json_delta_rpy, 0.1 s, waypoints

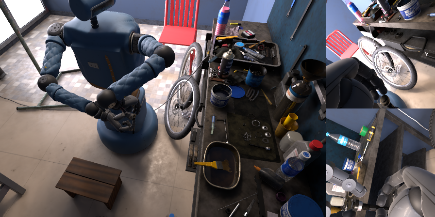R 504 311 85, -42 90 4, 81 40 -44, 0, tips 18 36 108, 24 52 109, 6 45 63, -14 43 56. L 507 307 137, -1 0 -100, 95 -33 0, 24, tips 17 -27 123, 25 -67 125, 6 -68 124, -13 -40 67. Camera 1057 563 876, -63 -13 -76, -20 98 0

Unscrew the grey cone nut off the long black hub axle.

{"right": {"position": {"x": -0.4, "y": 0.0, "z": -0.1}, "rotation": {"roll": -0.3, "pitch": -0.1, "yaw": -0.1}, "thumb": {"thumb_x": 5.0, "thumb_y": 14.2, "thumb_z": -5.3}, "index": {"index_x": -1.0, "index_y": -19.8, "index_z": -19.0}, "middle": {"middle_x": 0.0, "middle_y": -0.9, "middle_z": -0.1}, "ring": {"ring_x": 0.2, "ring_y": -0.9, "ring_z": -0.1}}, "left": {"position": {"x": -0.8, "y": 1.2, "z": -0.3}, "rotation": {"roll": 0.0, "pitch": -0.1, "yaw": 0.5}, "thumb": {"thumb_x": 0.0, "thumb_y": -1.5, "thumb_z": 0.0}, "index": {"index_x": 0.0, "index_y": 2.5, "index_z": 0.0}, "middle": {"middle_x": 0.0, "middle_y": 1.5, "middle_z": 0.0}, "ring": {"ring_x": -0.2, "ring_y": -0.1, "ring_z": -1.4}}}
